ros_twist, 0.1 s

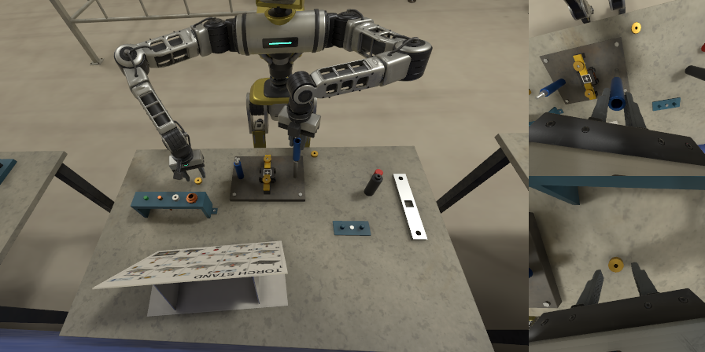R 429 -329 44, 0 0 -100, 25 -97 0, 50. L 415 54 211, 0 0 -100, 42 91 0, 25. Base. Camera 915 9 800, -54 -8 -84, -4 100 -7

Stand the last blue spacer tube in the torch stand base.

right_twist: {linear: {x: 0.000, y: 0.000, z: 0.000}, angular: {x: 0.00, y: 0.00, z: 0.00}}
right_gripper: {position: 0.050}
left_twist: {linear: {x: 0.001, y: -0.001, z: -0.084}, angular: {x: 0.00, y: 0.00, z: 0.00}}
left_gripper: {position: 0.015}
cmd_vel: {linear: {x: 0.000, y: 0.000}, angular: {z: 0.00}}
